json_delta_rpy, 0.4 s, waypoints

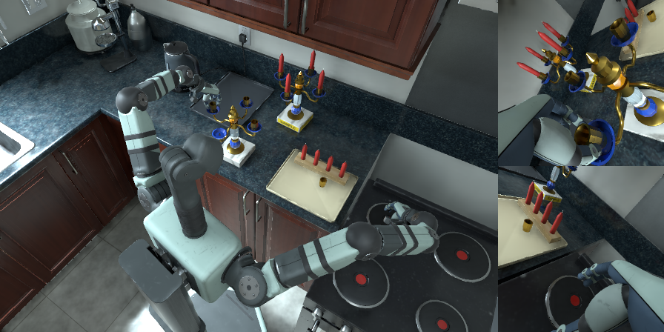R 580 -364 150, -11 23 -97, 90 44 0, 74, tips 12 -4 104, 20 83 105, 5 83 105, -8 34 55. L 515 426 245, 0 1 -100, -93 36 1, 14, tips 12 -21 104, 12 -56 105, 5 -38 53, -8 -36 47. Base. Camera -175 -429 1212, 45 43 -78, 68 -74 -1

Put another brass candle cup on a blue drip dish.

{"right": {"position": {"x": 0.3, "y": 0.1, "z": 0.0}, "rotation": {"roll": 0.1, "pitch": 0.0, "yaw": 0.0}, "thumb": {"thumb_x": -0.1, "thumb_y": -0.7, "thumb_z": 0.3}, "index": {"index_x": -0.1, "index_y": -0.6, "index_z": -0.1}, "middle": {"middle_x": 0.0, "middle_y": 0.2, "middle_z": 0.0}, "ring": {"ring_x": 0.0, "ring_y": 0.1, "ring_z": -0.4}}, "left": {"position": {"x": -0.6, "y": -0.3, "z": 2.9}, "rotation": {"roll": -0.1, "pitch": 0.1, "yaw": 0.0}, "grip": 0.00, "thumb": {"thumb_x": 1.6, "thumb_y": -11.9, "thumb_z": -2.7}, "index": {"index_x": 1.5, "index_y": 11.5, "index_z": -3.2}, "middle": {"middle_x": 0.0, "middle_y": 0.0, "middle_z": -0.1}, "ring": {"ring_x": 0.0, "ring_y": 0.0, "ring_z": -0.1}}, "base": {"forward": -0.1, "left": 0.1, "turn_left": 0.0}}
